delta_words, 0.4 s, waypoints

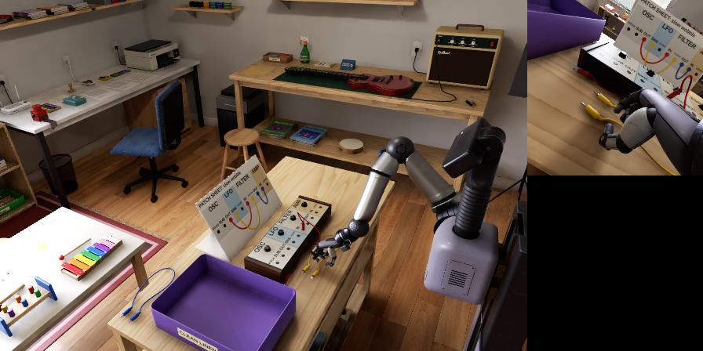R 166 1038 1070, -19 94 -28, -82 0 57, 13, tips 14 21 91, 14 57 91, 5 36 62, -9 34 56. Base. Camera 1068, -2 52 85, 100 4 0

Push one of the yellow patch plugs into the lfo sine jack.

R left 22 down 24 near 17 cw 4 open 1t500500500i500500500m500500500r500500500
